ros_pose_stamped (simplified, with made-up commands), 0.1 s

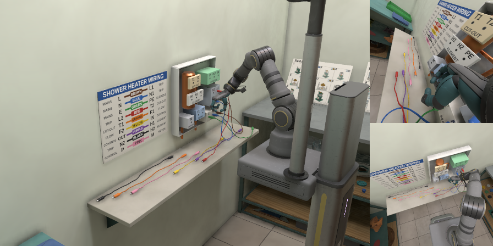R 469 -102 202, -6 17 -98, 60 79 10, 8, tips 15 25 91, 15 54 92, 5 37 62. Base. Camera -510 1363 835, 59 -72 -37, -77 -63 1
pose: {position: {x: 0.4686, y: -0.1016, z: 0.2018}, orientation: {x: -0.316, y: -0.945, z: -0.071, w: 0.055}}
gripper: {position: 0.0078}
thumb: {thumb_x: 0.0150, thumb_y: 0.0247, thumb_z: 0.0906}
index: {index_x: 0.0146, index_y: 0.0535, index_z: 0.0920}
middle: {middle_x: 0.0052, middle_y: 0.0367, middle_z: 0.0621}
base: {forward: 0.0000, left: 0.0000, turn_left: 0.000}

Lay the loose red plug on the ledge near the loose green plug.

pose: {position: {x: 0.4556, y: -0.0797, z: 0.1658}, orientation: {x: -0.401, y: -0.903, z: -0.102, w: 0.111}}
gripper: {position: 0.0079}
thumb: {thumb_x: 0.0149, thumb_y: 0.0248, thumb_z: 0.0906}
index: {index_x: 0.0148, index_y: 0.0531, index_z: 0.0919}
middle: {middle_x: 0.0051, middle_y: 0.0364, middle_z: 0.0617}
base: {forward: 0.0001, left: 0.0002, turn_left: 0.000}
